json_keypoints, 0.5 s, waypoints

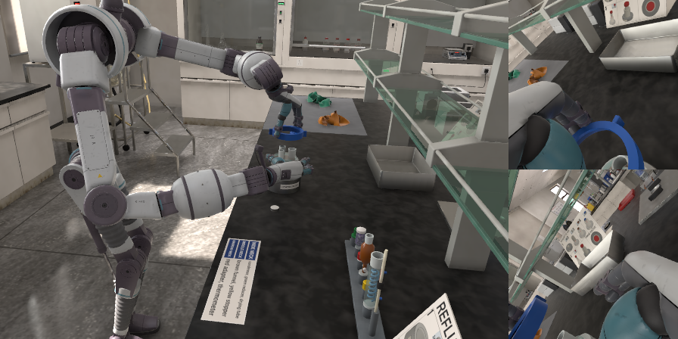R 670 -100 966, 6 99 -9, 99 -7 -11, 119, tips 21 -14 152, 30 128 154, 6 130 154. L 677 16 1045, 0 1 -100, -67 -75 0, 115, tips 21 14 152, 29 -123 156, 6 -119 155. Base. Camera 503 -1500 1512, 3 92 -39, 100 -2 3
{"right": {"points": [662.4, -219.5, 976.2, 600.8, -95.3, 973.1, 738.6, -105.0, 958.3], "thumb": [21.2, -14.0, 151.7], "index": [30.1, 128.3, 154.0], "middle": [5.9, 130.1, 154.3]}, "left": {"points": [676.5, 14.8, 1165.5, 631.7, -34.6, 1045.2, 721.3, 65.7, 1045.8], "thumb": [21.2, 13.9, 151.6], "index": [29.0, -122.9, 155.6], "middle": [6.0, -119.1, 155.0]}, "base": [0.0, 0.0, 0.000]}

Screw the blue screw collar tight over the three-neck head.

{"right": {"points": [662.5, -219.1, 976.6, 600.9, -94.9, 973.4, 738.7, -104.7, 958.6], "thumb": [21.5, -13.7, 152.2], "index": [30.1, 130.3, 153.7], "middle": [6.0, 130.3, 154.3]}, "left": {"points": [676.8, 15.0, 1166.2, 637.0, -28.8, 1045.9, 716.7, 60.4, 1046.5], "thumb": [21.1, 5.4, 154.2], "index": [29.3, -120.0, 156.1], "middle": [5.8, -112.8, 154.3]}, "base": [0.8, -51.0, 0.073]}
